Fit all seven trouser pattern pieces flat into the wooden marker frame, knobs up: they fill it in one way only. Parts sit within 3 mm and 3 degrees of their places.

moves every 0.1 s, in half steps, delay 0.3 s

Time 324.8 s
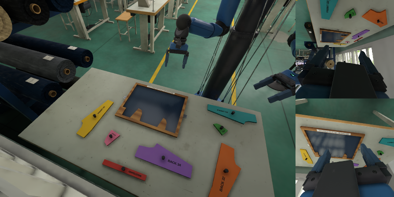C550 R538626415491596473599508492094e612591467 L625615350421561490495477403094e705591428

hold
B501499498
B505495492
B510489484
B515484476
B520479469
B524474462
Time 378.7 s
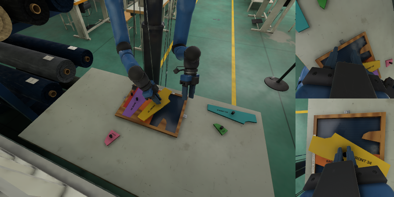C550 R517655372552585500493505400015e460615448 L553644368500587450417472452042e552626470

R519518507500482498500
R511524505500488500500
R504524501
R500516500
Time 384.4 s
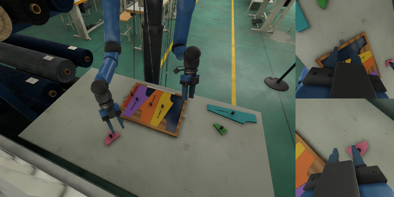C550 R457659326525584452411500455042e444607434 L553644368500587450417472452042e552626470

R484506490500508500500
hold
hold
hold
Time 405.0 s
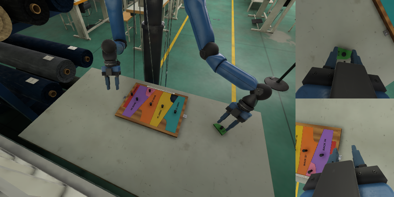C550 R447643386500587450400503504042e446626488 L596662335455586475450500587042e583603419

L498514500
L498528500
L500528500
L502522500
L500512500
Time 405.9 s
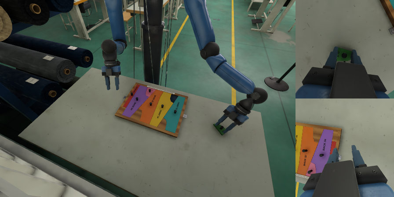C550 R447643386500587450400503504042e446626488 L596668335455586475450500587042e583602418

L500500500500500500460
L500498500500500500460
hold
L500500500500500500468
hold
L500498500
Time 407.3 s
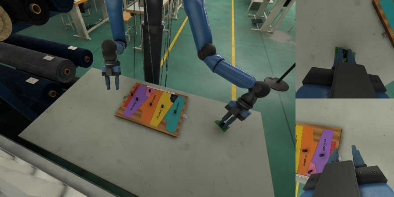C550 R447643386500587450400503504042e446626488 L594657337459586470442501582014e580607423

L468500529500464500500
L470500528500464498500
L470502528498466498500
L470502528498466500500
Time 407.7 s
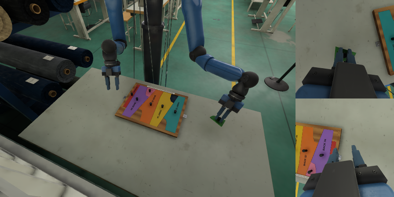C550 R447643386500587450400502504042e446626488 L588655342467586461426502567014e571616435

L470500528500464500500
L470500528500464498500
L470500528500466498500
L470500530500466498500
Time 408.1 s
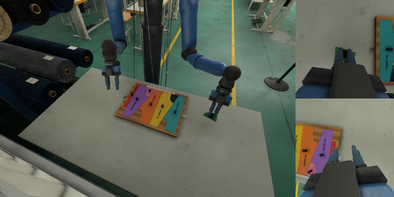C550 R447643386500587450400502504042e446626488 L580655349481586452409503541014e563622448

L472500530500464498500
L472500530500464498500
L472500532500466498500
L470500532500466498500
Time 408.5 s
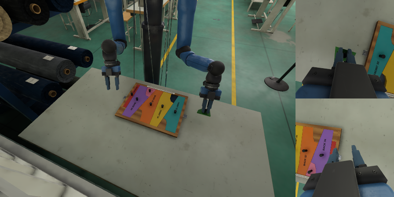C550 R447643386500587450400503504042e446626488 L575655355495586449402505519014e556625459

L470500532500464498500
L470500532500464498500
L470500532500466500500
L470500532500466500500
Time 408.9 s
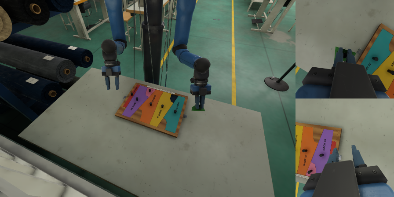C550 R447643386500587450400503504042e446626488 L567655363512586450401507488014e553626468

L472500532502464500500
L472500532502464498500
L470500534502464498500
L468500535500464500500
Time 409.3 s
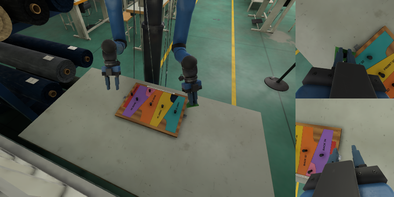C550 R447643386500587450400503504042e446626488 L562655369524586454407507465014e553626473

L470500534500464500500
L470500534502466498500
L468500535504466499500
L468500535502464500500
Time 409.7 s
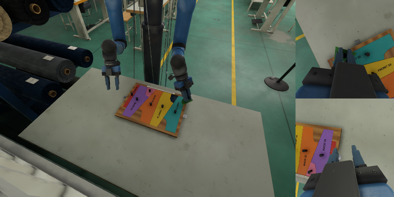C550 R447643386500587450400503504042e446626488 L555655377536585463420509441014e553626473

L468500535502464500500
L468502535502466500500
L472508532502470500500
L478514527502474500500
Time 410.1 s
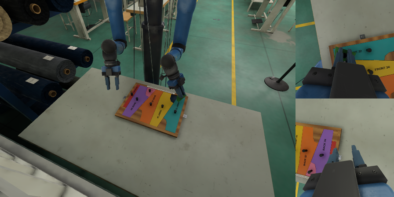C550 R447643386500587450400502504042e446626488 L548655384546585475438510422014e552626470

L484522518502482500500
L489528512502488502500
L495526505
L500520500
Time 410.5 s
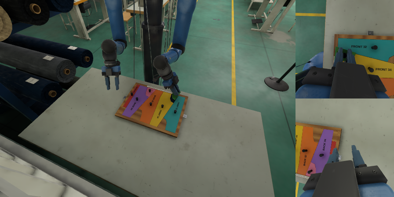C550 R447643386500587450400503504042e446626488 L543658390550585485455511412014e550626468

hold
L500502502
hold
L500500500
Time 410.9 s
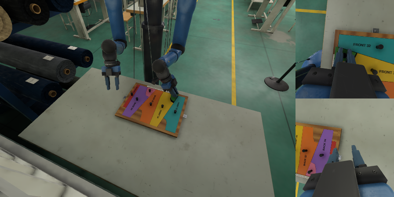C550 R447643386500587450400503504042e446626488 L542663391550586487457512410014e550626468

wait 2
L500502500
L500504498
L500506498
L498508498
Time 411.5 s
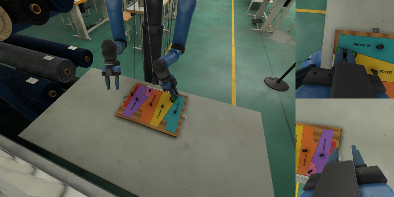C550 R447643386500587450400503504042e446626488 L542663391550586487457512410014e550626468

L497508494
L495504491498500500500
L497504494494500501500
L500504498492500503500
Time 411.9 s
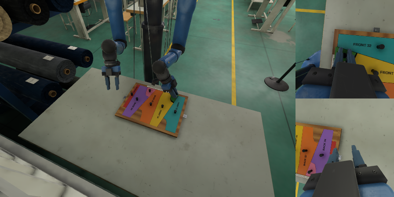C550 R447643386500587450400503504042e446626488 L542665390550586487457512410014e550626467

L500504502491500505500
L500506502489500506500
L500506502490500503500
L500504502492500503500
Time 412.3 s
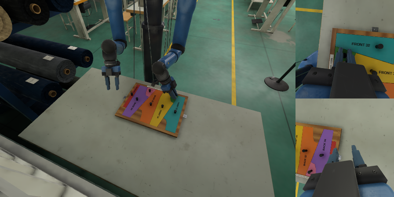C550 R447643386500587450400503504042e446626488 L542665389549586484457507410014e551626469

hold
hold
hold
hold
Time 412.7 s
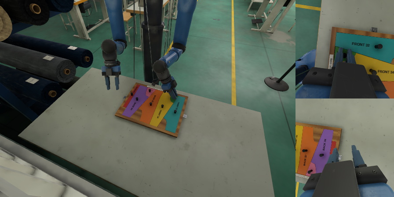C550 R447643386500587450400503504042e446626488 L542666390546586477457499410014e553626473

L500500500500500500528
hold
hold
hold
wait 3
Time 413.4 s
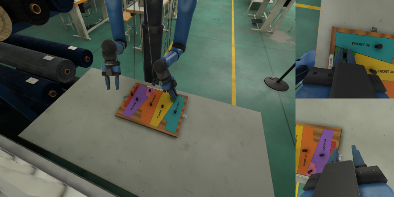C550 R447643386500587450400503504042e446626488 L542667390546586478457499410021e553626473

hold
L500498500
L500488500
L502472500
L510454501
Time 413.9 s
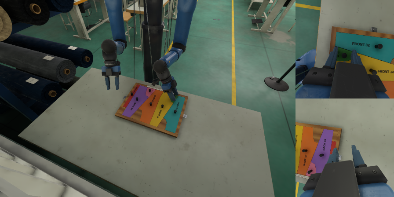C550 R447643386500587450400503504042e446626488 L542666390546586478457500410042e553626472

L520440499
L540432497
L560428494
L576430492500500498500
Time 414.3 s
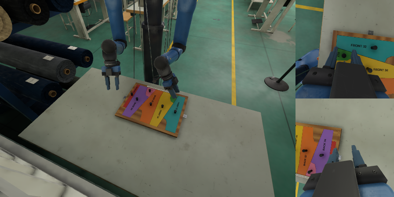C550 R447643386500587450400503504042e446626488 L544657390546586477457499410042e553626472

L583438491
L587448490
L583458491
L572470492
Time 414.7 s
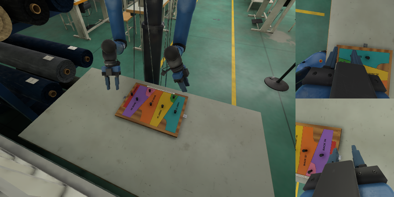C550 R447643386500587450400503504042e446626488 L562641388546586477457499410042e552626471

L560478494
L544488496
L526494496
L512496498
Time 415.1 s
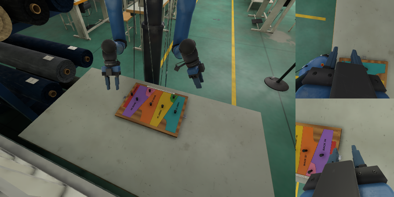C550 R447643386500587450400503504042e446626488 L576635386546586477457499410042e552626468

hold
hold
hold
hold
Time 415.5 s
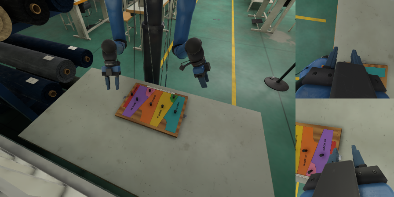C550 R447643386500587450400503504042e446626488 L579634386546586477457500410042e552626467

hold
hold
hold
hold
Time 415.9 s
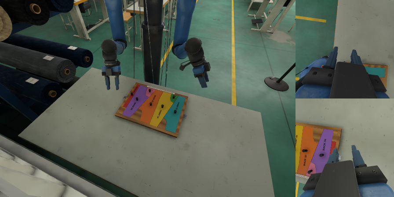C550 R447643386500587450400503504042e446626488 L579634386546586477457500410042e552626467

hold
hold
hold
hold
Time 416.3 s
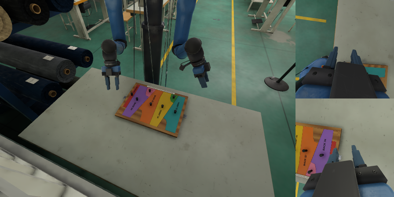C550 R447643386500587450400503504042e446626488 L579634386546586477457500410042e552626467

done
